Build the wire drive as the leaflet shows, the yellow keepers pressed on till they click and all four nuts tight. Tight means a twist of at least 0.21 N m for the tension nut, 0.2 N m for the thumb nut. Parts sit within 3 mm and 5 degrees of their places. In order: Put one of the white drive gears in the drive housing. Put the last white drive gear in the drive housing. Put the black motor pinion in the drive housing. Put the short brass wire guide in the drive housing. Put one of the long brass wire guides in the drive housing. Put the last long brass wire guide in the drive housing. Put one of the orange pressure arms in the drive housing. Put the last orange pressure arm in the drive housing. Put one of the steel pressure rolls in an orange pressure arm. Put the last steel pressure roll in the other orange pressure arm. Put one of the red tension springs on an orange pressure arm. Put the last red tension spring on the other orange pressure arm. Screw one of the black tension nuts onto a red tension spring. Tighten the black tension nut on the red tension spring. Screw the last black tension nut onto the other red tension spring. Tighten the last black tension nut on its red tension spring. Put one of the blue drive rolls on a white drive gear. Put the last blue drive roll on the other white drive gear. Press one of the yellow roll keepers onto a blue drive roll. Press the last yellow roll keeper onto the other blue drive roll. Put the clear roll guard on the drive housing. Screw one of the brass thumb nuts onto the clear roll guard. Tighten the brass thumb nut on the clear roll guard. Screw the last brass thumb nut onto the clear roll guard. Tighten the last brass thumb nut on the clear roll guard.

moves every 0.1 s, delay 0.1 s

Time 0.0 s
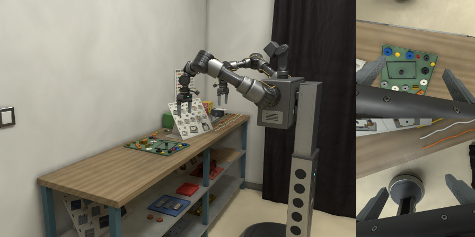C511 R588588824500600500556500583110e649505824 L510586710500600500444500417110e534503654

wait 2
L500502498501501499500
L499506495501501498500
L498511491502502497500
L496516487503503496500e490517482
L496520482504504495500e488522475
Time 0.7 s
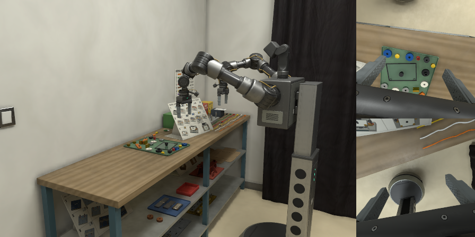C511 R588588825500600500556500583110e649505824 L510590707504600503441504419110e531506649

L495524478505504495500e487526470
L496528474506505494500e488529466
L496532469507505494500e489535460
L497534464507505494500e493536455
L498536459508504495500e497537450
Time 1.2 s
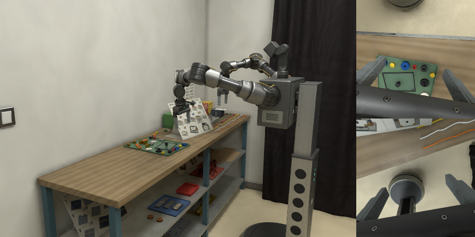C511 R588588825500600500556500583110e649505824 L507604693514598512436518425110e526522632

L500538454508504495500e501540447
L501539448509504496500e507541442
L504540442508503497500e514539439
L506539437507502499500e521536437
L510538432506502501500e528535437
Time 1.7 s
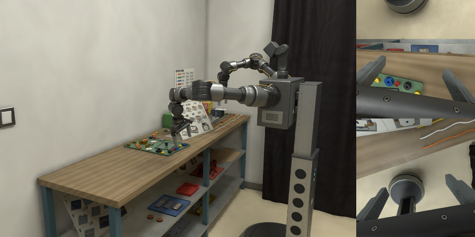C511 R588588825500600500556500583110e649505824 L508624667521595524433532433110e530541603

L513535427505501502500e535530438
L517532423504501503500e541523439
L521527420502500504500e548517443
L524523418500500505500
L527516417498500506500
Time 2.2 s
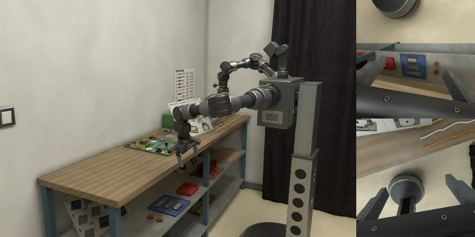C511 R588588824500600500556500583110e649505824 L517639629516594529431532436110e552552574

L530511419496501506500
L533505419494501506500e558490462
L533500422493501506500e556484469
L534494425492502505500e554481474
L533490431491502505500e549480482
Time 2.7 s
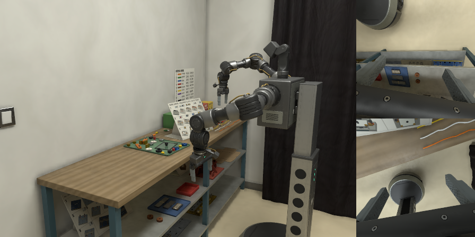C511 R588588824500600500556500583110e649505824 L532641589507598520426519435110e580547556

L532487437491502504500
L530485444491502504500
L527484452492502503500
L524484460492502502500
L520485467493502501500
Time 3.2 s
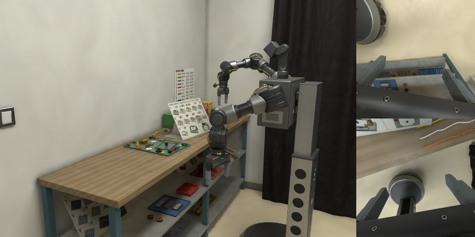C511 R588588824500600500556500583110e649505824 L546634562501600506423505436110e600537551

L516488475494502501500e518484500
L511491482496501501500
L506495490
L503498496499500500500
hold
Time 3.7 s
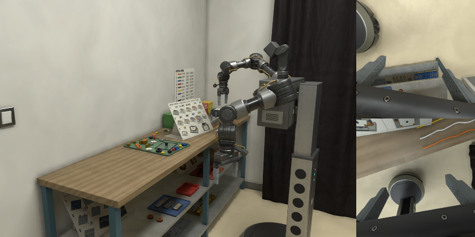C511 R588588825500600500556500583110e649505824 L551630554500600500422500437110e606532551

hold
hold
B501500499
B508500494
B521500485
B535499474
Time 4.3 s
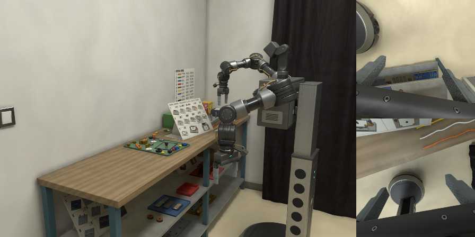C511 R589588826500600500557500582110e648505827 L549630556499600500422500438110e601532554

L495500504 B547499465
R497504505 L495499505 B557498459
L498499503 B563498455
B565497452
R501500501 B562497455
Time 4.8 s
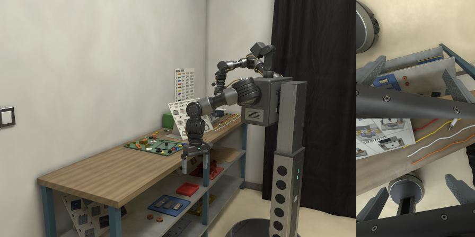C511 R587588853500600500568500573110e647505846 L510630591500600500414500449110e559532583

L501499500 B557498459
B549498466
B537499474
L502500498 B524499483
R502497496 L504500495 B511500492
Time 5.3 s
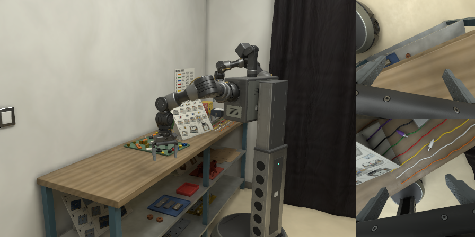C511 R588589878500600499577500564110e647505861 L479630628500600500408500461110e529532610

R501497496 B501500492
B496500485
B495500471
R502501502 L499499503 B494500459
B492500449
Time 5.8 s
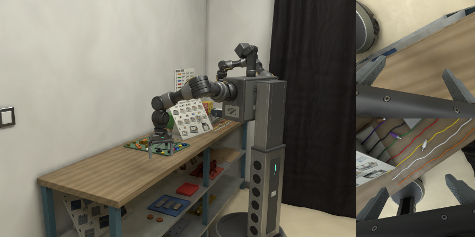C511 R598588878500600500581500559110e658505858 L474630636500600500406500467110e522532617

B491500440
R502499499 B489500433
L500500499 B488500426
B488500422
B488501417
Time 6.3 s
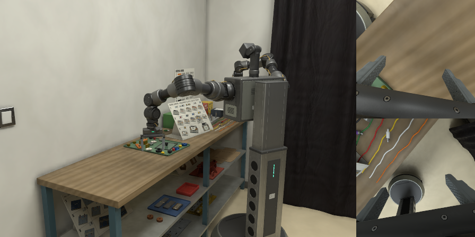C511 R637588877500600500592500539110e692505842 L460630669500600500401500489110e502532641

R501501501 L500500502 B487501415
L501499501 B487501416
B487501418
B488501421
B489500427
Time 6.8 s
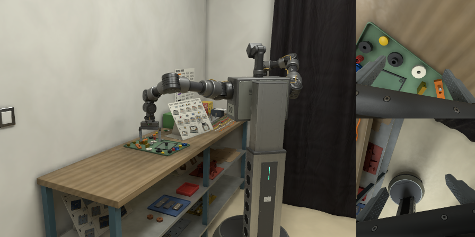C511 R685588861500600500599500511110e727505812 L455630715500600500402500519110e486532675

B490500433
R499500501 B491500442
L500500499 B492500451
R499500500 B494500462
B495500473
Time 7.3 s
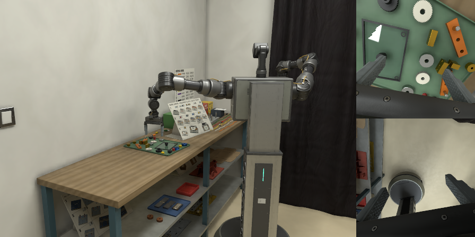C511 R715588842500600500599500489110e744505787 L459630748500600500408500539110e481532700

R498500501 L499501499 B497500485
L499501499
hold
hold
R500500500
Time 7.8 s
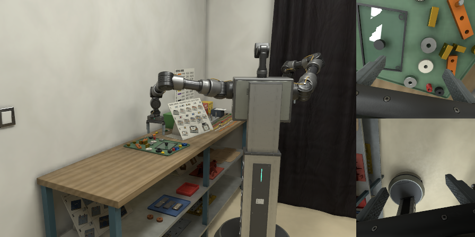C511 R720588838500600500599500485110e746505783 L461630753500600500410500543110e481532703

L500499499
hold
hold
hold
L497506507500500500460
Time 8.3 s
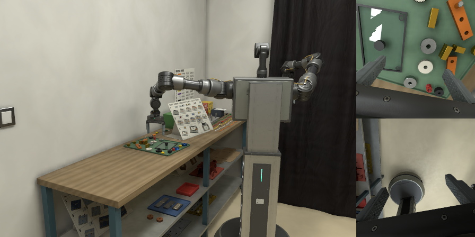C511 R719588838500600500599500485110e746505784 L460630753500600500409500542110e481532703

L493513515500500500460
L490519523500499500460
L489521525
L491517521
L494511513
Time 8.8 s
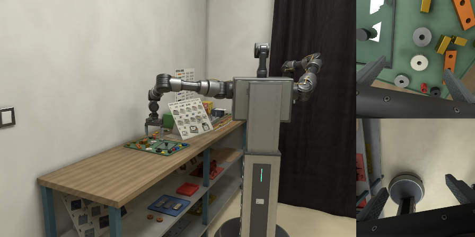C511 R719588838500600500599500485110e746505784 L456638762500600500409500542106e477537714

L498504506500500501460
L500501501500500501463
hold
hold
hold
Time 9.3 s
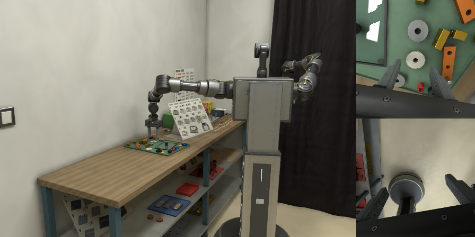C511 R719588838500600500599500485110e746505784 L456639764499600500409500542055e477538716

hold
hold
L500506499
L500514499
L500519500
L500518500
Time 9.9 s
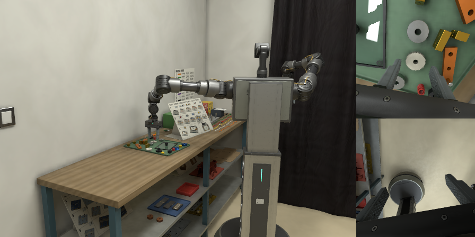C511 R719588838500600500599500485110e746505784 L456643764500600500409500542055e476540717

L500514500
L500510500
hold
hold
L500500500
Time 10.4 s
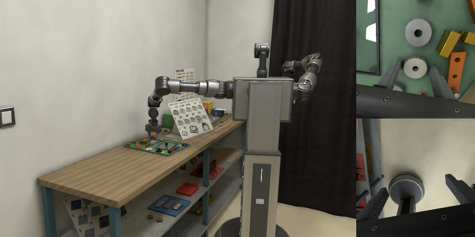C511 R719588838500600500599500485110e746505784 L456648764500600500409500542055e476541719

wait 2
L500499500500500499460
L500499500500500499460
L500500500500500500460
L501500500500500500460
L501500499500500500460
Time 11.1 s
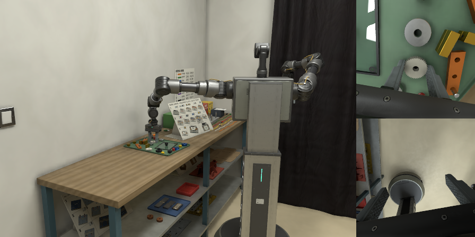C511 R719588838500600500599500485110e746505784 L456648764500600500409500542040e476541719

hold
L500494500
L500483500
L504467501500499500500e504490485
L511452502e505487483
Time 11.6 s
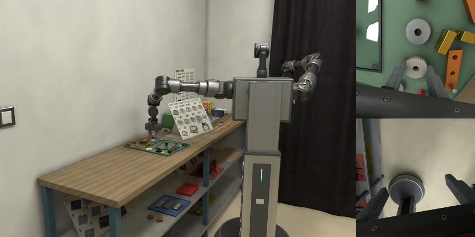C511 R719588838500600500599500485110e746505784 L456642764500600500409500541040e476539716

L519443505500498500500e507476485
L526442507e508465492
L530443510500498500500e511454500
L531444514500498499500e512452506
L530444518499497499500e514451511
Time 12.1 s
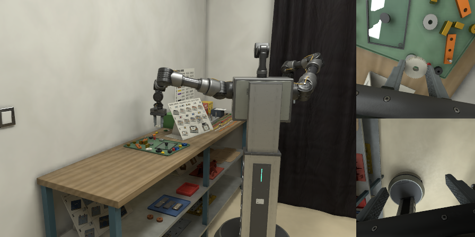C511 R719588838500600500599500485110e746505784 L468614768499600500408499538040e481521712

L528444522500497499500e516451516
L524446527500497499500e518451522
L519447534500498499500e516459526
L511451540500497499500e517463533
L502453545500497499500e518466539
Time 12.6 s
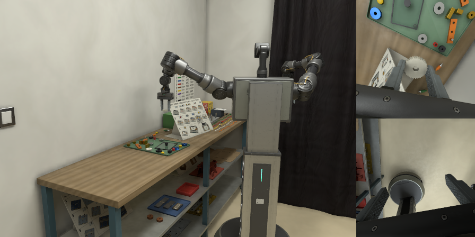C511 R719588838500600500599500485110e746505784 L478587782500600500406500534040e489500723

L494462545500497500500e515473543
L488475543501497500500e508487542
L486488536501497500500
L488497524
L492500513
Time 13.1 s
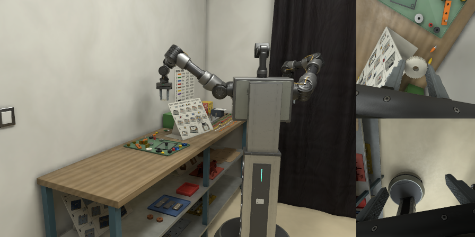C511 R719588838500600500599500485110e746505784 L474576801500600500404500530040e494492742

L496500505
L499499501500499500500
hold
hold
B501500499
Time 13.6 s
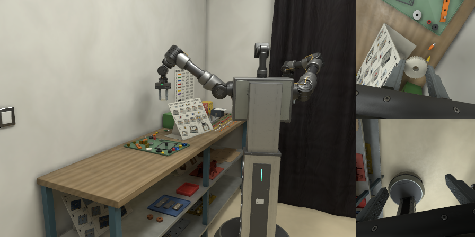C511 R719588838500600500599500485110e746505784 L473576802500600500404500529040e494493744

B505500493
B513500481
R502501501 L502500502 B522499467
B531499454
R504503503 L504500505 B540498443
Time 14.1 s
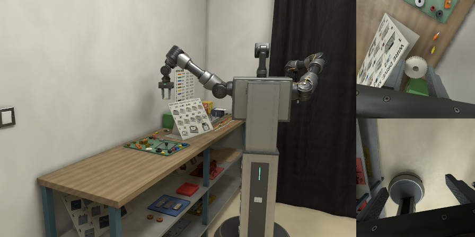C511 R732588837500600500597500477110e754505781 L483576823501600500407500537040e499493764

B547497434
R502501500 L502500502 B551497427
L502499501 B553496423
B554496422
R502500499 L502499499500501500500 B553496422
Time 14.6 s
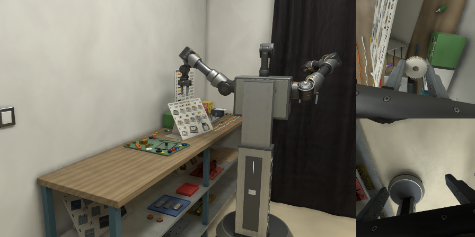C511 R770588832500600500588500452110e776505771 L526576884500600500420501560040e526493822

B550497428
L500499499 B545497434
L499499498501500500500 B539498444
L497499497 B532498454
R498498499 L497499497 B523499467
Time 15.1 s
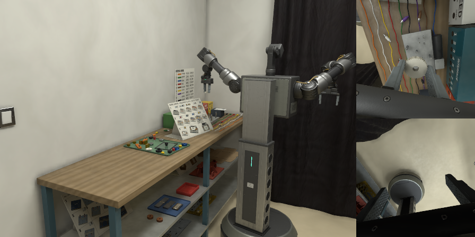C511 R800589819500600500575500434110e792505759 L574576924500600500436500577040e559493864

B512499482
R496498500 L496499498
L495500497
hold
hold
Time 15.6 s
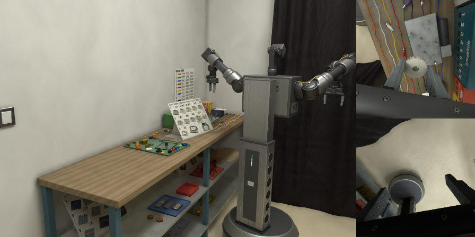C511 R803588817500600500573500432110e794505757 L579576928500600500438500579040e564493868

hold
hold
L500499500500499500500
hold
hold
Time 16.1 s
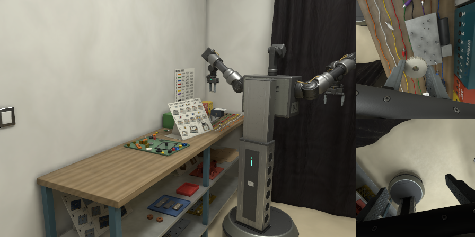C511 R803588817500600500573500432110e794505757 L580576928500600500438500578040e564493868

L500500500
hold
L501504502500499500500 B500500500
L501512505500496500500
L502526510500493500500
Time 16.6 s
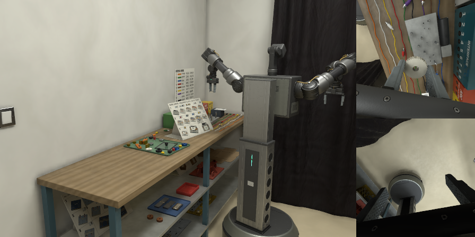C511 R804588817500600500573500432110e794505757 L581578929500600500436500577040e564494870

L503541516500489500500
L502552520500486500500
L501557523500484500500
L500557523501484500500
L498556522501484500500
